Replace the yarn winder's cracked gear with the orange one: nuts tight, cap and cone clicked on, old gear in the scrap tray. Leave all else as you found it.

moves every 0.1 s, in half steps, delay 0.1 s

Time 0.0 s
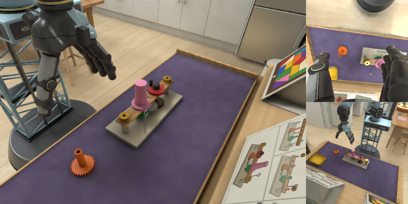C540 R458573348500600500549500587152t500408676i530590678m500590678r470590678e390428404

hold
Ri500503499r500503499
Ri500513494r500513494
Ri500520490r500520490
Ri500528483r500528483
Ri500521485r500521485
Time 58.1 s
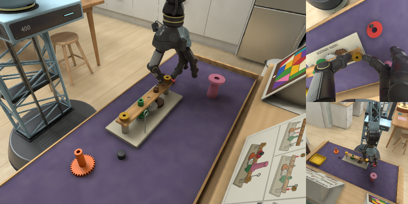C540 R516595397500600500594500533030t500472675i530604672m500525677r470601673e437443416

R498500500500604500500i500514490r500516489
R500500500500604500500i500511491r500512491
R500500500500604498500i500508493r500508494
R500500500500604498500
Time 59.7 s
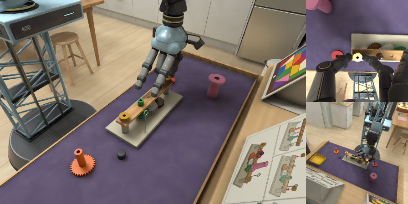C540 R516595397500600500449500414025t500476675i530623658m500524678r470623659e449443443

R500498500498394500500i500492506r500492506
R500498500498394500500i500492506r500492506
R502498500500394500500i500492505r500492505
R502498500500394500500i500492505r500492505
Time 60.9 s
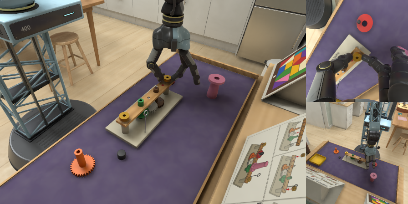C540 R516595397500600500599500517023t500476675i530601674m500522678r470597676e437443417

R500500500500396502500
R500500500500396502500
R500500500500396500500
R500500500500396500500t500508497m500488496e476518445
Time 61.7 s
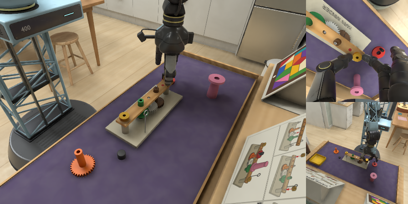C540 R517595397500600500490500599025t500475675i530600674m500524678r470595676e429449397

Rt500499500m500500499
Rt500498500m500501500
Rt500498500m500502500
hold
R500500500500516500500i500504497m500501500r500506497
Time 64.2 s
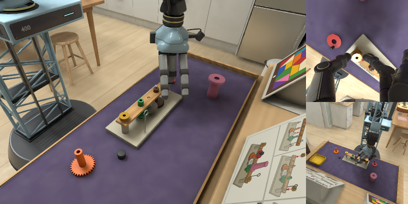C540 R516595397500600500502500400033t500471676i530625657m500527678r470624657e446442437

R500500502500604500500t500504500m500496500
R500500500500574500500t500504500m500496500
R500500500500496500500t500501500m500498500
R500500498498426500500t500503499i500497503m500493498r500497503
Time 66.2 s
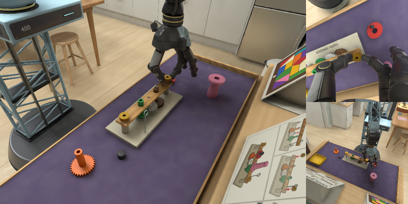C540 R516595397500600500574500567023t500476675i530598675m500522677r470595676e434445408

R500498498498396500500
R500500498498396500500t500505498m500492497e479520449
R500500500500396500500t500499500i500501500m500499500
R500500498500426500500m500501500
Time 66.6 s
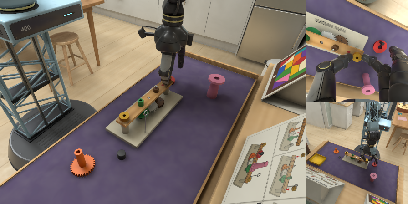C540 R516595397500600500509500600024t500475675i530597676m500523678r470595676e429448398

R500500500500502500500t500499500
R500500502500572500500t500499500i500499500m500499499
R500500502500604500500t500498500m500500499
R500500500502608500500t500498500m500501500
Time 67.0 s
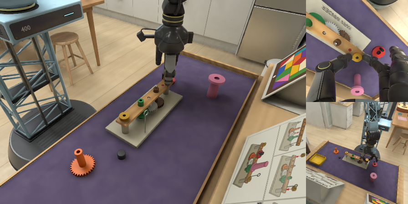C540 R516595397500600500519500598027t500474675i530597676m500524678r470595676e431447402

R500500500502606500500t500498500m500501500
R500498500500604500500t500499500
R500500500500604502500i500508496m500501500r500509496
R500498502500606500500
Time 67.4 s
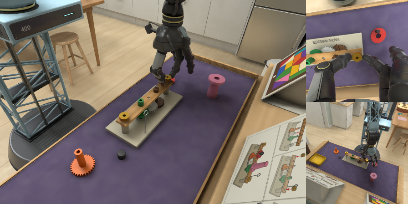C540 R516595397500600500581500558030t500472675i530598675m500525678r470595676e435444412

R500500500500606500500i500515491m500501500r500516491
R498500500500604500500t500499500i500514491r500517488
R500500500502604500500i500513491r500517488
R500498500500604500500i500510492m500501500r500512490
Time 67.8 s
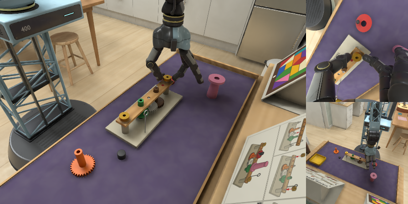C540 R516595397500600500599500486031t500472675i530614666m500526678r470614666e439442421

R500498502500604500500r500507494
R500500502500604500500i500505496r500503497
R500500500500604500500i500505496r500503497
R500500500500604500500i500505496r500503497
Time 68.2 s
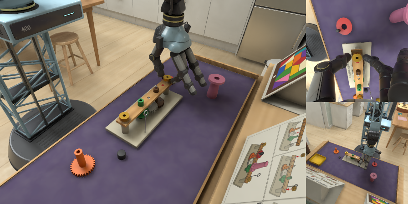C540 R516595397500600500563500422032t500471675i530621660m500527678r470620661e443442430

R500500502500604500500r500503497
R500500500500604500500t500502500m500498500r500506495
R500500500500604500500t500504500m500496500
R500500500500590500500
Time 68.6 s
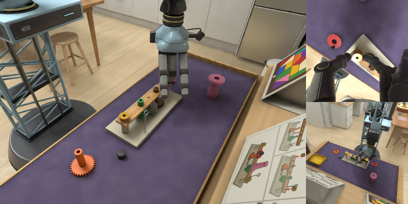C540 R516595397500600500502500400032t500471675i530624657m500527678r470619662e446442437

R500500500500550500500t500499500m500500501
R500500500500516500500t500502499i500498502m500494498r500500499
Rt500507498i500494505m500487496r500496504
Rt500511497i500493506m500482494r500492507
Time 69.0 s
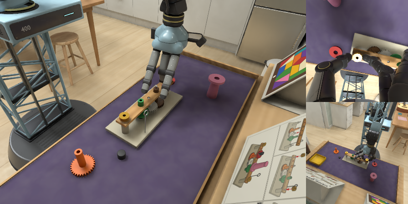C540 R516595397500600500461500408026t500474675i530624658m500524678r470622659e449443442

Ri500492506r500491507
R500500500500496500500t500510497i500492506m500483494r500491507
R500500500500466500500i500492506r500493505
R500498500500426500500i500492505r500495504
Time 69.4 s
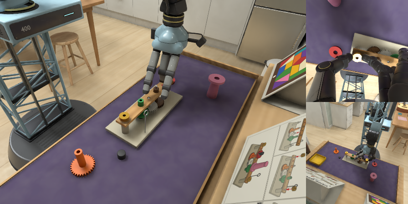C540 R516595397500600500463500407023t500476675i530614666m500523677r470612667e448443441

R498498500500400500500i500492505
R500498500500394500500i500492505
R500498500500394500500i500492505
R500500500500396500500e477496449
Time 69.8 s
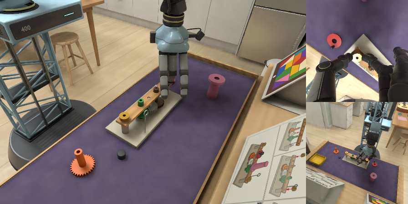C540 R516595397500600500532500405023t500476675i530604672m500523677r470607671e444442433

R500500498500396500500
R500498498500396500500
R500498500500394500500
R500498500500394500500
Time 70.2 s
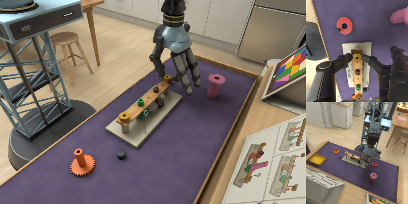C540 R516595397500600500583500444023t500476675i530600675m500522677r470606671e441442425

R500500498500396500500
R500500498500396500500
R500498498500396500500
R500500498500396500500
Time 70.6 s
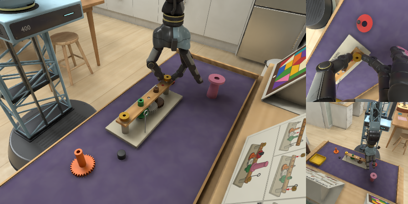C540 R516595397500600500599500517023t500476675i530600675m500522677r470606672e437443416

R500500498500396500500
R500500500500394500500
R500500500500394500500
R500500498500396500500t500508497i500499500m500486495r500501499
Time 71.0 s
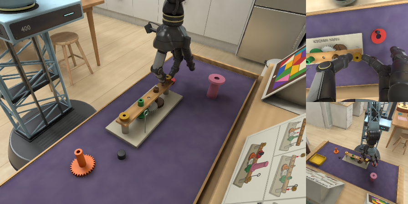C540 R516595397500600500561500580023t500476675i530600675m500522677r470606672e433445407

R500500500500396500500t500503499m500494498r500501500
R500498500500400500500t500499500i500501500m500500501r500501500
R500500500500462500500i500501500m500501500
R500500500500542500500t500499500
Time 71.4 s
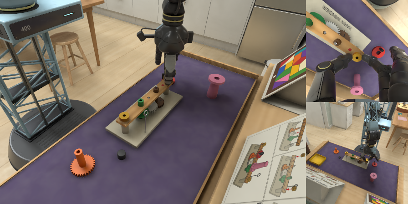C540 R516595397500600500491500600025t500475675i530599675m500523678r470606672e429448398

R500500502500594500500t500499500m500500499
R500500500500606500500t500498500m500501499e518484542
R500500500502606500500
R500498500502606500500m500501500
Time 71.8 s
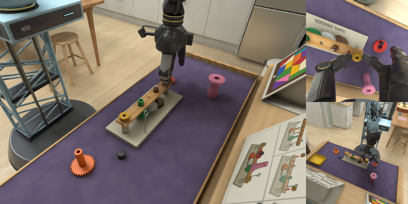C540 R516595397500600500546500589028t500473675i530600675m500525677r470605672e432446405

R500498500500606500500i500504497r500504497
R500500500500604500500t500499500i500513492r500512492
R500500500500604500500i500519487m500501500r500510493
R498500500500604500500t500499501m500501501r500516488
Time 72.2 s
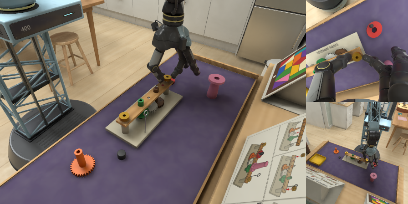C540 R516595397500600500594500533030t500472675i530608670m500526677r470610669e436443415

R500500502500604500500i500512491r500510492
R500500502500604500500t500499500i500508494r500509492
R500498500502604500500r500505496
R500498500502604500500i500502498r500505496
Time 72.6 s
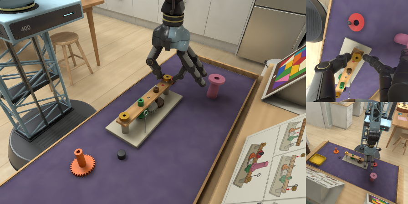C540 R516595397500600500591500460032t500471676i530624658m500527678r470620661e440442424

R500500500500604500500i500502498
R500500500500604500500
R500500500500604500500r500502498
R500500500500604500500
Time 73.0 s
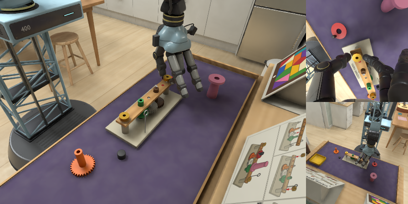C540 R516595397500600500548500412032t500471676i530622659m500527678r470623659e443442431

R500500502500604500500
R500500502500604500500t500501501i500502498m500498500r500502498
R500500500500604500500t500504501m500495500
R500500500500598500500t500505500
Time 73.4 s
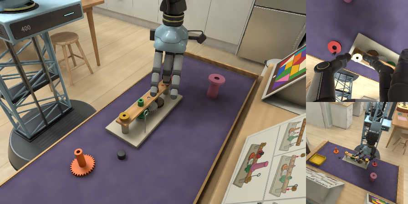C540 R516595397500600500466500406031t500471676i530622659m500526678r470623659e449443443

R500500500500536500500t500502499m500496499r500502498
R498500500500458500500t500504498i500501499m500492497r500500499
R500500498500408500500t500507497i500497502m500485494r500496503
R500500500498394500500t500510497i500493505m500482494r500493505
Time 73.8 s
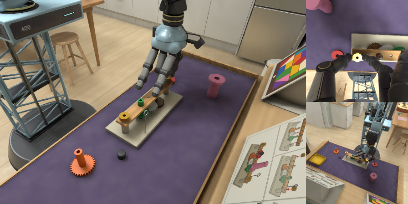C540 R516595397500600500450500413025t500475675i530621660m500523678r470621660e449443444

R500498502498392500500t500510497i500492506r500494505
R500498500500392500500t500510497i500495503r500496503
R500498500500392500500i500499501m500483494r500498501
R500500500500392500500i500501499
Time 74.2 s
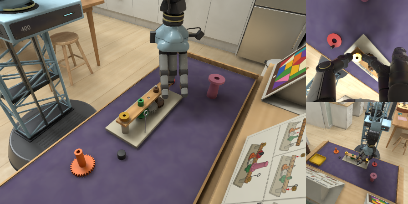C540 R516595397500600500524500403023t500476675i530608670m500522678r470610669e445442435

R500500500500392500500i500502499
R500500498500392500500e476502447
R500500498500392500500
R498498500500394500500r500504497
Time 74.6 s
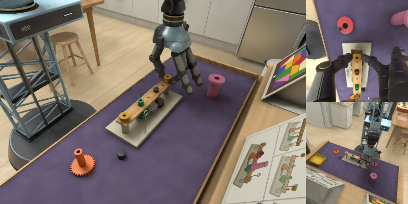C540 R516595397500600500585500448022t500476675i530606672m500522678r470604673e441442425

R500498500500400500500
R500498500500434500500
R500496498500474500500
R500492500
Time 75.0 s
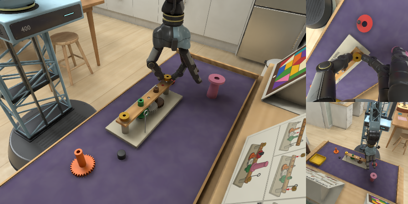C540 R516595397500600500599500512022t500476675i530607671m500522678r470602674e437443417

R500490500t500508497i500501499m500486495
R498492500t500504499m500492498
Rt500503499m500493498
Ri500504497r500507496
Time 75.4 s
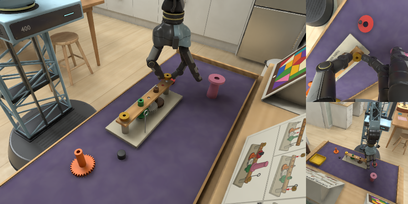C540 R516593397500600500599500513023t500475675i530604673m500522678r470602674e436442417

Ri500506496
Rr500507495
hold
R502494500
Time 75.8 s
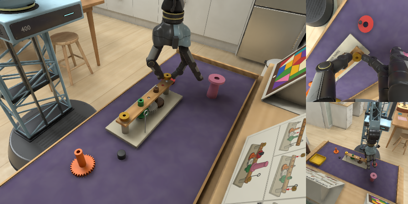C540 R516593397500600500599500513024t500475675i530605672m500522678r470605672e436442417

R504482497500502500500
R508476490500508500500
R519482478500520500500
R529498468500530500500
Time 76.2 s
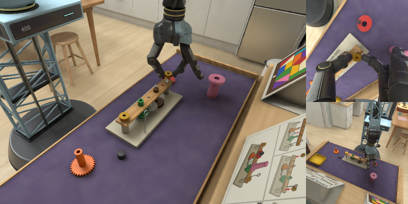C540 R517590396500600500599500511024t500475675i530605672m500522678r470603673e435441418

R536512463500534500500t500505498
R536520461500536500500t500506498m500490496r500506496
R536526461500536500500t500507498i500503498m500488496r500505497
R538530461500536498500t500508497m500487495
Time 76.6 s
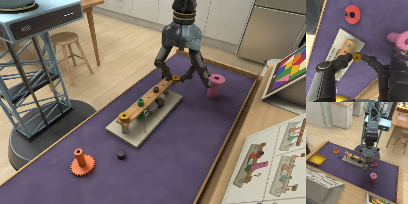C540 R524592389500600500599500487023t500475675i530605672m500522678r470603673e441446416

R538532461500536498500t500509497m500485495
R538536461500536498500t500510497m500484494
R538544461500536498500
R534550465500534498500t500511497i500502498m500483494
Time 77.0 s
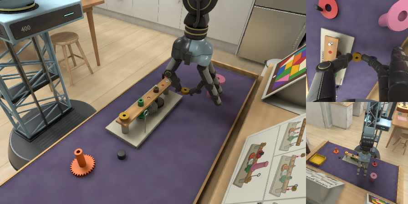C540 R531598381500600500593500462023t500476675i530606672m500522678r470608670e449454414

R525554469500526500500
R517550481500518500500
R506538491
R502522500t500506498i500504498m500491497
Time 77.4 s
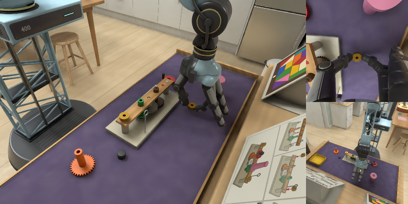C540 R537609375500600501583501445022t500476675i530602674m500522678r470608670e457465411

Rt500501500i500502499m500499500
Rt500499500i500501499m500501500
hold
Rt500499500
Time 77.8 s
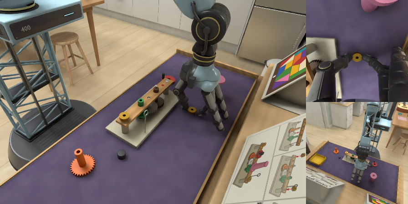C540 R537612375500600500583500444026t500475676i530603673m500524678r470608670e458466411

Rt500499500m500500499
Rt500495500i500503498m500505500r500502499
Rt500493500i500511493m500506500r500508494
Rt500495500i500516489r500511492
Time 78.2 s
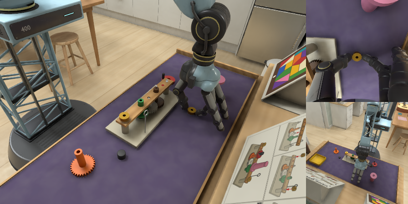C540 R537612375500600500583500444031t500472676i530604672m500526678r470609670e458466411

Rt500498500m500502500r500508494
Ri500508493
Ri500506495r500505496
Ri500505496
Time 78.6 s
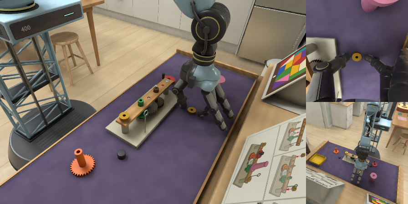C540 R537612375500600500583500444038t500468676i530618663m500529678r470615665e458466411

Rr500505496
Ri500504496r500505495
R500492500r500505495
R500476500i500504496
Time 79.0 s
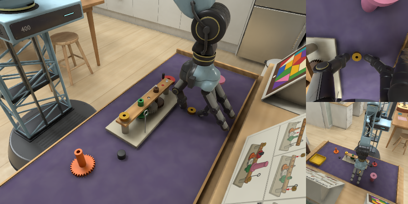C540 R537612375500600500583500444038t500468676i530622660m500529678r470620661e458466411

R493458495500504498500t500498500m500502500r500503497
R476446488500512498500
R456442479500520500500r500503497
R436438471500530502500r500503497
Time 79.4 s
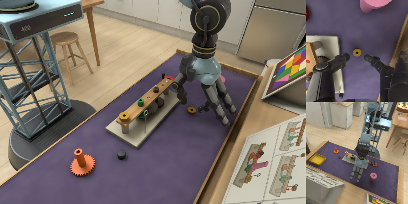C540 R536605374501600500581499441040t500467676i530621660m500531678r470618663e454461412

R424440463500536502500r500503497
R420444459502538502500i500505496
R420450461502538502500r500505496
R420456463500538502500i500503497r500506495
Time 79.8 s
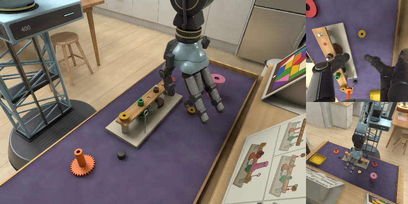C540 R519591366501600500562499422041t500467676i530624658m500531678r470615665e441447414

R420460461500540502500
R420464461500538502500r500505496
R420470461500538502500r500505496
R420474463500538500500r500505496
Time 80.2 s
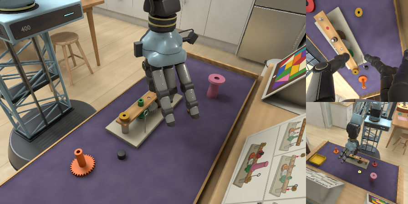C540 R503583359501600500539499408041t500467676i530625656m500531678r470620661e432440416

R422484463500538500500r500503497
R427500464502534502500
R444514473502528502500
R464528482500518502500
